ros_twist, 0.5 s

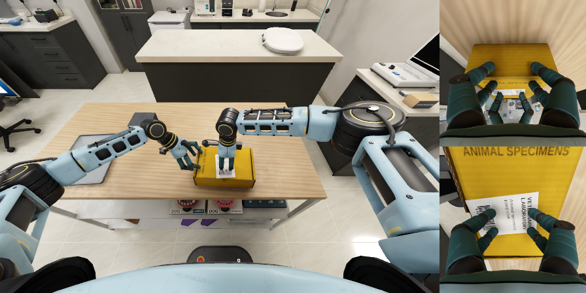R 462 -27 93, 2 0 -100, 100 -5 2, 50, tips 18 -34 131, 19 32 131, -19 33 131, -19 -34 131. L 473 103 84, 0 -53 -85, 100 -5 3, 56, tips 19 36 131, 19 -36 131, -19 -36 131, -19 37 132. Base. Head 0 52. Camera 121 1 626, 62 0 -79, 0 -100 0

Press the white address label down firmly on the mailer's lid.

right_twist: {linear: {x: -0.014, y: -0.019, z: 0.034}, angular: {x: 0.14, y: -0.03, z: 0.00}}
right_gripper: {position: 0.070}
right_thumb: {thumb_x: 0.000, thumb_y: -0.009, thumb_z: -0.002}
right_index: {index_x: 0.000, index_y: 0.008, index_z: -0.002}
right_middle: {middle_x: 0.000, middle_y: 0.011, middle_z: -0.001}
right_ring: {ring_x: 0.000, ring_y: -0.009, ring_z: 0.000}
left_twist: {linear: {x: 0.003, y: 0.001, z: -0.008}, angular: {x: 0.00, y: 0.00, z: 0.00}}
left_gripper: {position: 0.056}
left_thumb: {thumb_x: 0.000, thumb_y: 0.000, thumb_z: 0.000}
left_index: {index_x: 0.000, index_y: 0.000, index_z: 0.000}
left_middle: {middle_x: 0.000, middle_y: -0.002, middle_z: 0.000}
left_ring: {ring_x: 0.000, ring_y: -0.003, ring_z: -0.003}
cmd_vel: {linear: {x: 0.000, y: 0.000}, angular: {z: 0.000}}
head: {pan: 0.00, tilt: 0.00}
